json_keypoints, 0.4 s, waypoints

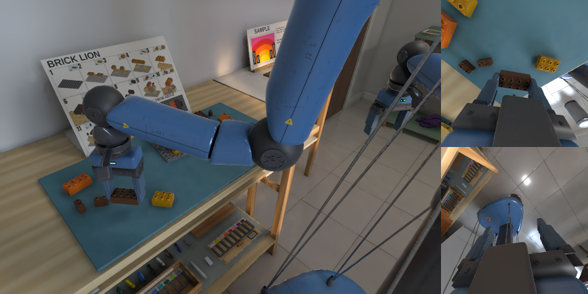R 246 -252 92, 0 0 -100, -21 -98 0, 94. L 298 516 70, -1 1 -100, -49 -87 0, 62. Camera -216 516 539, 74 -34 -58, -41 -91 2
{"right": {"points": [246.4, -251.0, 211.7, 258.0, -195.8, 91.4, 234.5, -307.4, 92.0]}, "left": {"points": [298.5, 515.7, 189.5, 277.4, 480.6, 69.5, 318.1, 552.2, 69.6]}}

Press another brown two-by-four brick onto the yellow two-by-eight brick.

{"right": {"points": [246.2, -250.9, 211.8, 257.9, -195.6, 91.5, 234.4, -307.2, 92.0]}, "left": {"points": [407.1, 423.0, 218.5, 402.9, 386.3, 98.8, 411.2, 458.2, 98.3]}}
